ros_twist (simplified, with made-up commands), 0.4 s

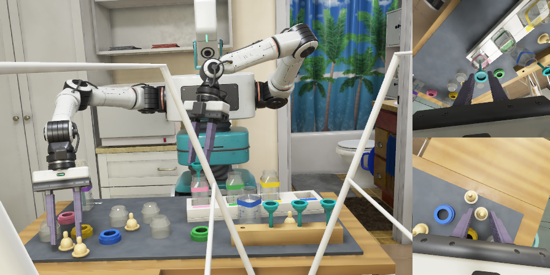R 669 -341 895, 33 9 -94, 26 -97 0, 46. L 481 -27 1027, 29 -17 -94, 50 86 0, 36. Base. Camera 1524 50 1285, -98 -5 -18, -4 100 -5

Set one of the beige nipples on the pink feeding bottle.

right_twist: {linear: {x: 0.001, y: 0.001, z: -0.003}, angular: {x: 0.00, y: 0.00, z: 0.00}}
right_gripper: {position: 0.026}
left_twist: {linear: {x: -0.001, y: 0.000, z: -0.066}, angular: {x: 0.00, y: 0.00, z: 0.00}}
left_gripper: {position: 0.035}
cmd_vel: {linear: {x: 0.000, y: 0.000}, angular: {z: 0.000}}
